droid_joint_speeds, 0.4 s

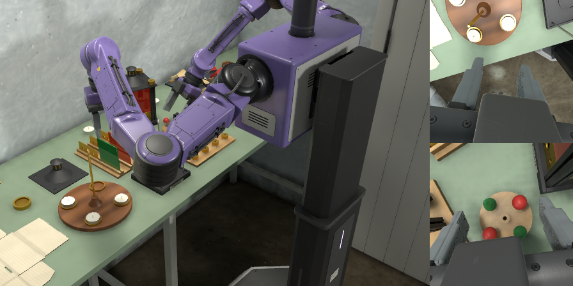R joints 106 14 40 92 -38 -15 -33, 521 17 69, 16 54 -83, 96 -28 0, 94. L joints 122 107 74 129 -36 -137 50, 330 429 271, 0 0 -100, -43 -90 0, 46. Torso joints 800. Base. Camera -627 1095 986, 55 -62 -55, -74 -67 2

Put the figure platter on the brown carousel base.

[-0.05, 0.00, 0.00, -0.03, -0.01, 0.01, -0.03, 0.00, 0.00, -0.01, 0.00, 0.00, 0.00, 0.00, 0.00, 0.51, 0.000, 0.000, 0.000, 0.000]
